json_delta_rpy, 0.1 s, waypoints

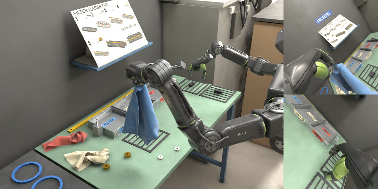R 561 -303 145, 0 1 -100, 99 16 1, 60, tips 15 9 124, 24 84 125, 6 84 125, -10 40 66, -21 39 60. L 522 430 437, 42 -25 -87, -75 44 -49, 0, tips 15 -45 121, 23 -56 124, 7 -55 124, -10 -43 56, -22 -42 51. Base. Camera -14 1237 915, 48 -74 -48, -85 -52 -5

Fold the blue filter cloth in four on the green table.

{"right": {"position": {"x": -0.1, "y": 4.3, "z": 0.7}, "rotation": {"roll": 4.0, "pitch": -0.1, "yaw": -3.4}, "thumb": {"thumb_x": 0.0, "thumb_y": 1.0, "thumb_z": 0.0}, "index": {"index_x": 0.0, "index_y": 0.2, "index_z": 0.0}, "middle": {"middle_x": 0.0, "middle_y": 0.2, "middle_z": 0.0}, "ring": {"ring_x": -0.1, "ring_y": 0.1, "ring_z": -0.6}, "little": {"little_x": -0.6, "little_y": -0.2, "little_z": 0.0}}, "left": {"position": {"x": -1.1, "y": -23.2, "z": -5.5}, "rotation": {"roll": 2.3, "pitch": 0.8, "yaw": -5.9}, "thumb": {"thumb_x": 3.1, "thumb_y": -18.5, "thumb_z": -8.9}, "index": {"index_x": -1.2, "index_y": 10.7, "index_z": -4.1}, "middle": {"middle_x": -1.7, "middle_y": 9.0, "middle_z": -4.5}, "ring": {"ring_x": -0.1, "ring_y": 0.3, "ring_z": 0.6}, "little": {"little_x": 0.4, "little_y": 0.0, "little_z": 0.0}}}
